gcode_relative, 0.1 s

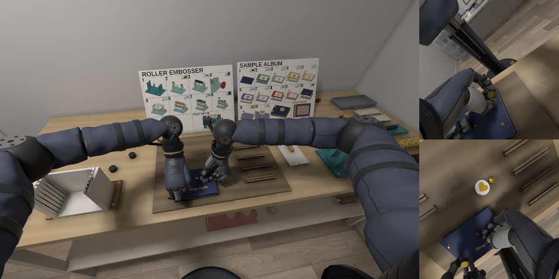R 447 -49 47, -22 68 -70, 21 -66 -72, 0, tips 16 41 124, 24 50 125, 5 46 123, -9 41 61, -21 40 55. L 413 52 48, 0 1 -100, 100 0 0, 21, tips 15 -28 124, 24 -64 125, 6 -65 126, -10 -42 56, -22 -42 52. Base. Head -10 46. Camera 129 -14 574, 69 -12 -72, -17 -98 0

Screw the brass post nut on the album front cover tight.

T2 G91 G1 X-1.2 Y-0.1 Z-0.7 A0.1 B0.0 C11.7 S22.8
T2 M100 (little) -1.1 -1.0 -1.4
